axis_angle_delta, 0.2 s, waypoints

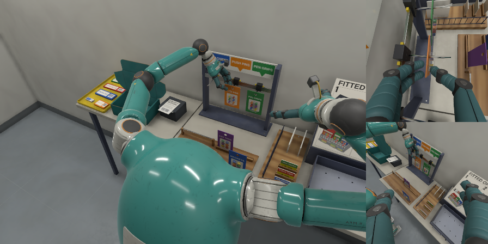R 270 -240 507, 72 44 -54, 64 -73 24, 126, tips 0 -75 146, 12 74 147, -12 74 147. L 616 118 253, 16 -51 -85, -99 -4 -16, 10, tips 0 14 145, 12 -13 147, -12 -13 146. Base. Camera -371 -276 983, 61 42 -67, 51 -86 -7

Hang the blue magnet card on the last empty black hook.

left position: 0.0 0.0 0.0; gripper: 1.6; thumb: 0.0 0.3 0.0; index: 0.0 -0.3 0.0; middle: 0.0 -0.3 0.0
